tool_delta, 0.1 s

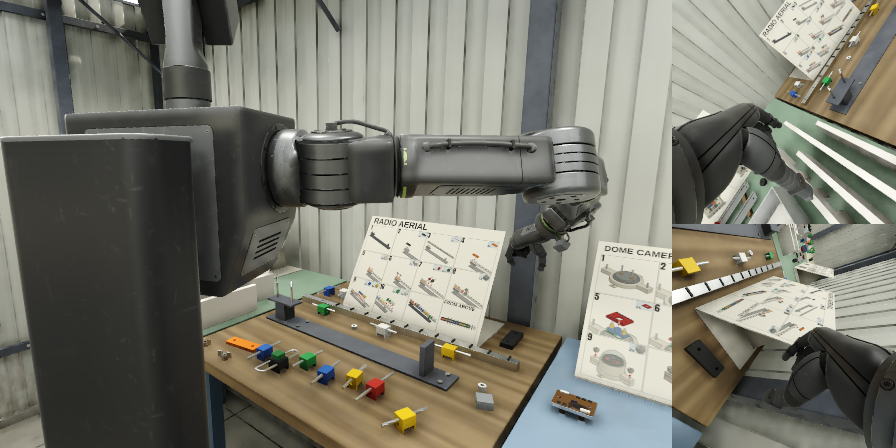R 448 253 890, 32 87 38, -76 0 65, 31, tips 13 9 104, 13 70 105, 5 37 63, -8 34 56, -18 33 50. L -360 220 1108, 0 100 -1, -88 0 -47, 60, tips 13 11 103, 13 -88 104, 5 -37 62, -8 -34 55, -18 -32 50. Base. Camera 454, 0 17 99, 100 1 0

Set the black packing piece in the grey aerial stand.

R537500565500500500501t500500500i500500500m501500500r500500500l501500500 L500500500500500500499t500500500i500499500m500500501r500500500l500500500 B500500500
